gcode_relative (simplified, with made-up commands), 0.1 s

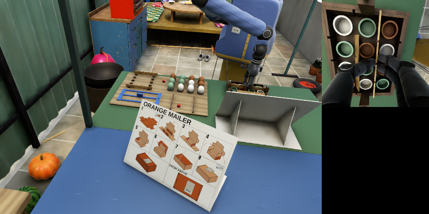R 524 177 876, -7 -4 -100, -94 -33 8, 2, tips 0 -10 175, 15 15 177, -15 14 176. Base. Camera 1940 287 1604, -71 -39 -59, -50 87 3

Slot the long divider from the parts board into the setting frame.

G91 G1 X0.8 Y0.2 Z10.7 A0.0 B-0.3 C0.0 S6.1
